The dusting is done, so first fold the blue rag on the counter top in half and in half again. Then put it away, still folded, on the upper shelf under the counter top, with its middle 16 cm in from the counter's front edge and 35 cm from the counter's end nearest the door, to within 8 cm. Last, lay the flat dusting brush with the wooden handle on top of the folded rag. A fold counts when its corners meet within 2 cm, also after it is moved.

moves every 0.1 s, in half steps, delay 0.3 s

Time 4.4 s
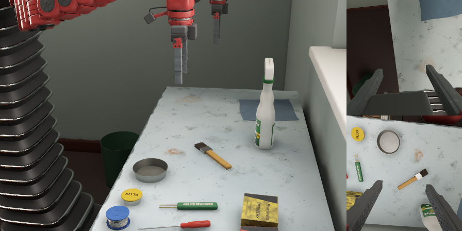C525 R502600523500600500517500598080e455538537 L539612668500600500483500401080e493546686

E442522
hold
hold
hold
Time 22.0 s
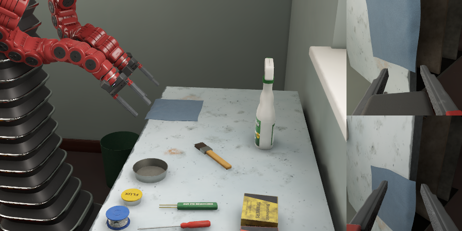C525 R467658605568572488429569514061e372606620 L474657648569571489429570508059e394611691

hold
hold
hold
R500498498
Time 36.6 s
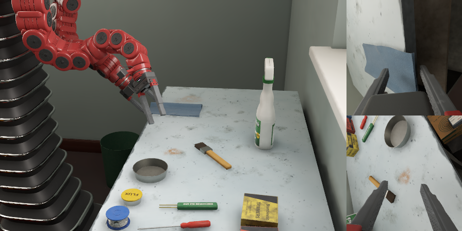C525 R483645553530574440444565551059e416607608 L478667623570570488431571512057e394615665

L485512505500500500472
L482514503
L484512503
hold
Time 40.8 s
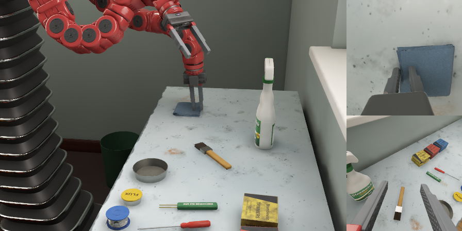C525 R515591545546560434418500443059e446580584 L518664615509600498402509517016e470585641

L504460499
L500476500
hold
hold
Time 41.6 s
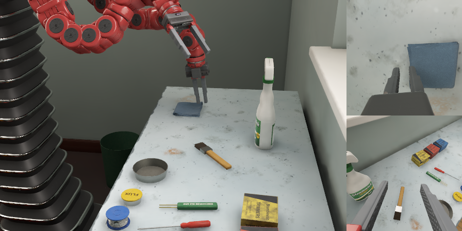C525 R514590545545560434418500443059e446580584 L522657615514599498402514517016e469583640

hold
L500496502
hold
hold
L498498500
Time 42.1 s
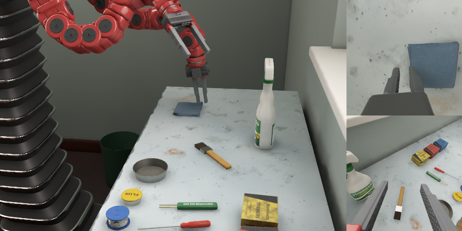C525 R514590546545560434418500443059e446579584 L522657615514599498402514517016e469583640

L496498501500500500511
L473508509501500508500
L447520521503502518516
L439530525504502522500
L449532521503502520500
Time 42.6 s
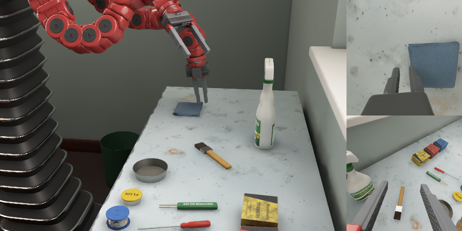C525 R514590546545560434418500443059e446579584 L522657615514599498402514517016e469583640

L468532512
L485530505501502506500
L490522504
L489510504
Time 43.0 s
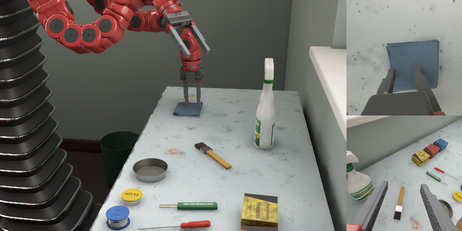C525 R514590546545560434418500443059e446579584 L512662619502600500402502518032e468586642

L475500506500500500497
L451502512500498500496
L432502518500498500509
L426500519
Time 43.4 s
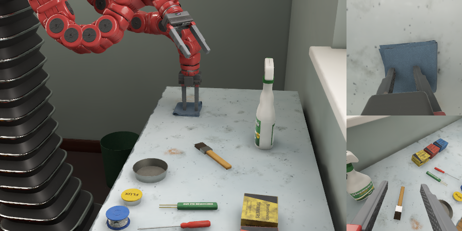C525 R514590546545560434418500443059e446579584 L511666619501600500402501519033e468587643

L424502519
L426502519
L428500518e442530518
L430502518500498502500e444526518
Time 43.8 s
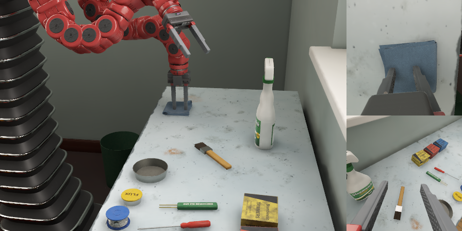C525 R514590546545560434418500443059e446579584 L500666622501600499402501518032e456594644

L449502513
L471502509
L489500504
hold
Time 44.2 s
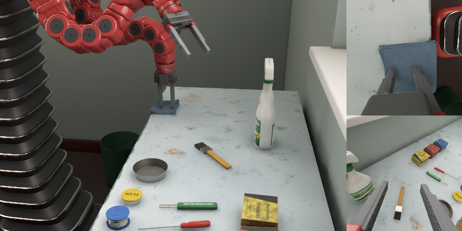C525 R514590546545560434418500443059e446579584 L487666625501600499401501517032e444600647

hold
L494474503501500496503
L490452504498500490510
L482446503496500478500
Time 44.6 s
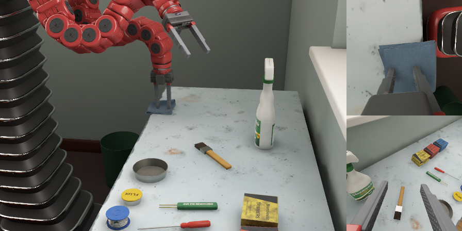C525 R514590546545560434418500443059e446579584 L485666625501600499401501517032e441601648

L473460507495500470506
L466472506496500464500
L467476508496500462506
L468482505494500463500
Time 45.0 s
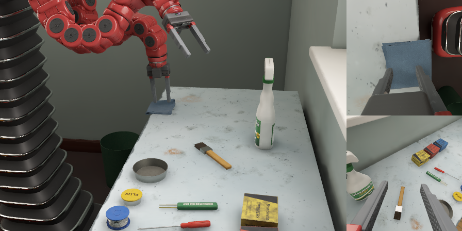C525 R514590546545560434418500443059e446579584 L483659625509600498402509517047e436600649

L471488507494500463503e402524545
L471494507493500461500
L473496507493500461503
L473500507493500461500
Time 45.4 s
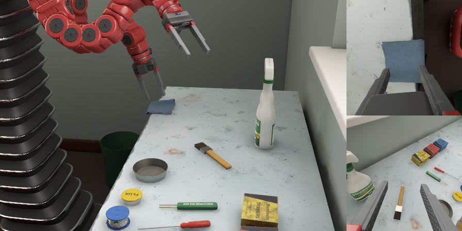C525 R514590546545560434418500443059e446579584 L478655626532595494407533516057e419605655

L473506507493500461500
L473508507493500461500
L472510505494500463500
L482504501495500472500
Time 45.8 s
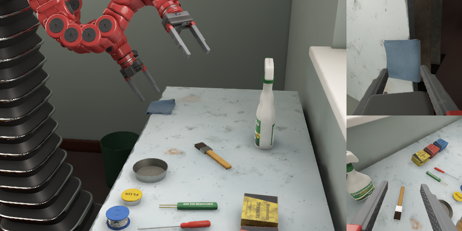C525 R514590546545560434418500443059e446579584 L473655628554584491417554514060e402609665

L490500500498502486503
hold
L498500502
hold
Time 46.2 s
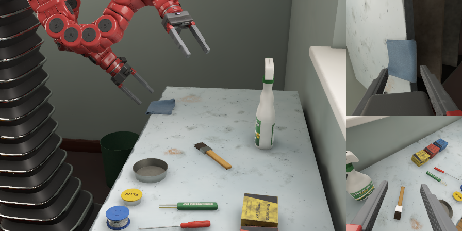C525 R514590546545560434418500443059e446579584 L469656628570571488430571512060e390612674

hold
hold
hold
hold
L510516498500500500503
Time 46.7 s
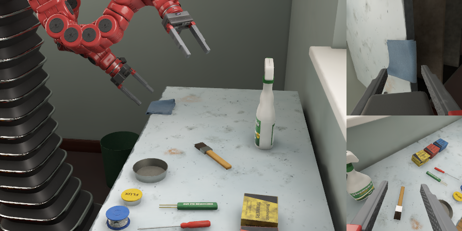C525 R514590546545560434418500443059e446579584 L469657628570570488431571512063e390612675

L522534496500500500505
L532548495
L535546494
L540534495
L541512493498500500500
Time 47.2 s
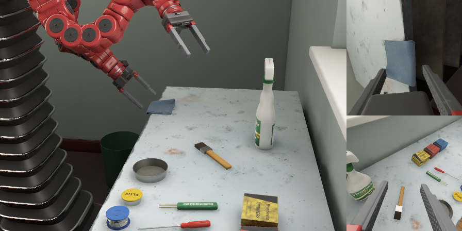C525 R514590546545560434418500443059e446579584 L472661628570570488431571512068e391613674

L528482495
L510460500
L494466501
L484490503500500500490
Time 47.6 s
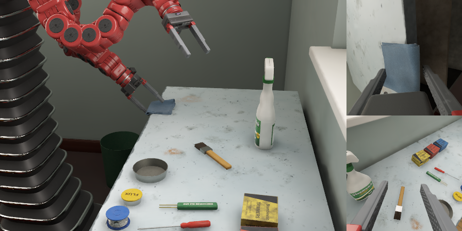C525 R514590546545560434418500443059e446579584 L480666626570570488431571512068e397616671

L482508503
L480514503500500500466
L482514503
L482514503
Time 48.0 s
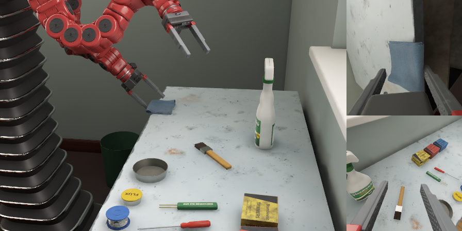C525 R514590546545560434418500443059e446579584 L479662627570571488430571512068e398615672

L488508502
hold
hold
L498498500500500500466
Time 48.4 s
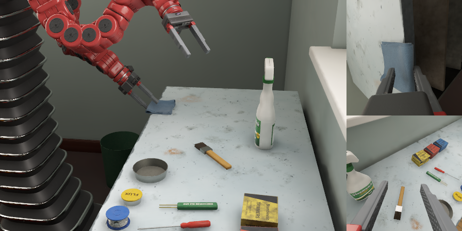C525 R514590546545560434418500443059e446579584 L476665627570571488430571512034e395615673

hold
hold
hold
hold
hold
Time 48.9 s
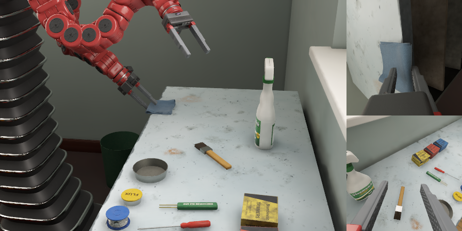C525 R514590546545560434418500443059e446579584 L475665627570571488430571512020e394615673

L498500500
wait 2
L500482500
L500462500e499490494
L500446500500500502500
L499438504501498504500
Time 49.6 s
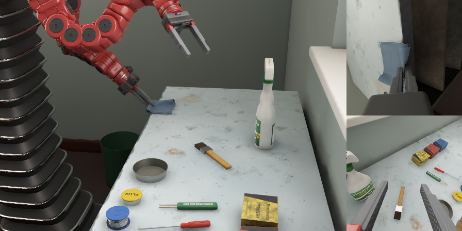C525 R514590546545560434418500443059e446579584 L475665627570571488431571512003e394615673

L490428512502498510500
L477420520502500514500
L460442529
L449472535503500506500
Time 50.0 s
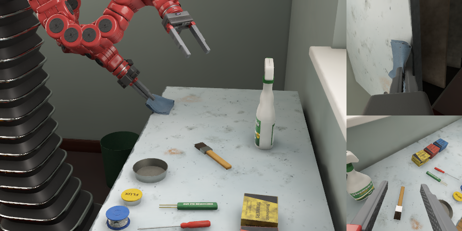C525 R514590546545560434418500443059e446579584 L475657627569572488429570512003e395613672

L460494529
hold
hold
hold
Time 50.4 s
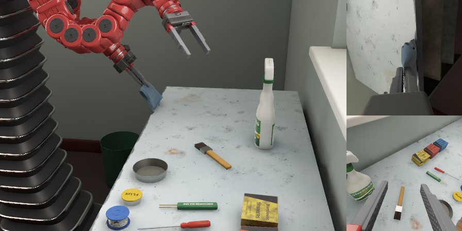C525 R514590546545560434418500443059e446579584 L470646631564576488425565513003e395609676

hold
hold
hold
hold
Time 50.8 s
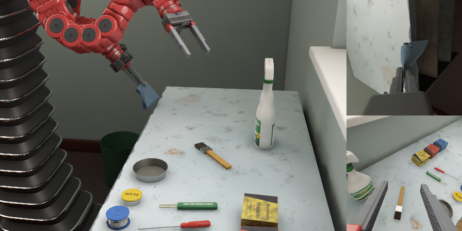C525 R514590546545560434418500443059e446579584 L467647633564576489425565513003e394608678

L496500501
hold
hold
hold
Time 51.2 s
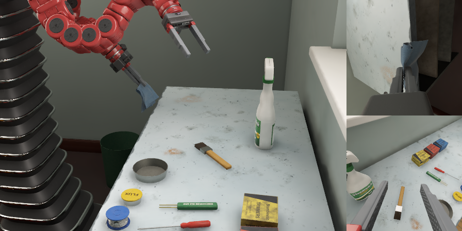C525 R514590546545560434418500443059e446579584 L467647634564576489425565513003e394608678

hold
R498502500 L498502500
R498510500e502514502 L498512500e497512496
R498524500e502526502 L498524500e497526496
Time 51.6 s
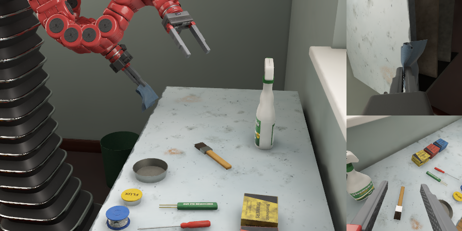C525 R514590546545560434418500443059e446579584 L467647633564576489425565513003e393608678

R498536500e502540502 L498536500e500540498
R498546500e500548500 L498546500e500546500
R498556500e498554500 L498556500e498550500
R496552501e498552500 L498554500e498550500
